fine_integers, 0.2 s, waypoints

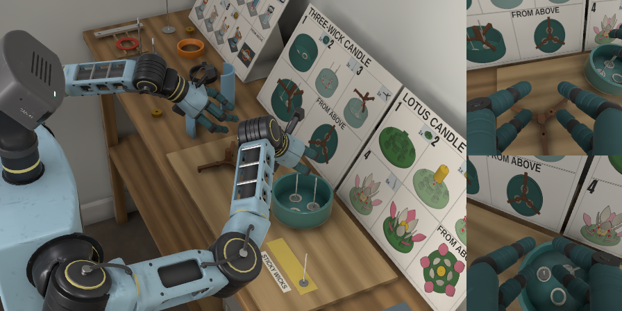R 646 112 138, 63 29 -72, 42 -91 0, 17, tips 19 -17 131, 19 17 131, -19 17 131, -19 -17 131. L 544 293 160, 75 -16 -64, -21 -98 0, 28, tips 19 22 131, 19 -22 131, -19 -22 131, -19 22 131. Base. Camera -13 -987 1188, 32 71 -63, 91 -41 0
64575,11178,13778,-27083,-5982,-10876,1714,1858,-1680,13118,1857,1654,13112,-1857,1657,13112,-1857,-1682,13112,54439,29254,16014,27510,-2948,12810,2794,1858,2221,13107,1857,-2193,13109,-1857,-2193,13109,-1857,2236,13105,0,0,0

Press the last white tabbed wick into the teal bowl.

62909,7048,15496,-27147,-5876,-10882,1692,1858,-1672,13121,1857,1622,13116,-1857,1670,13107,-1857,-1672,13109,54431,29243,16019,27522,-2948,12793,2842,1858,2239,13111,1857,-2228,13117,-1857,-2228,13118,-1857,2247,13116,-17,5,-1
